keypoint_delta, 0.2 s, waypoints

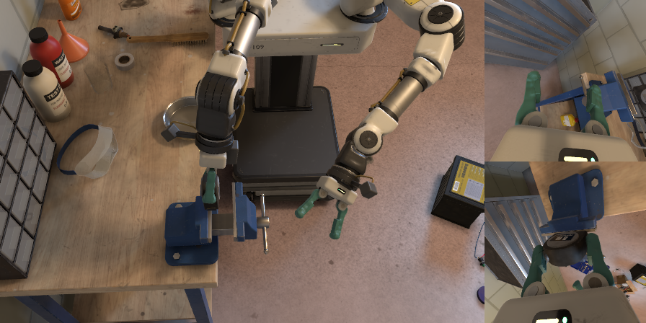R -79 783 465, -14 92 -37, -4 37 93, 61. L 136 868 421, -52 37 -77, -82 -46 33, 72. Camera 1710, -2 83 55, 100 2 0

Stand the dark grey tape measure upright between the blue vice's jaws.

R519502481500508520502491477 L500500500
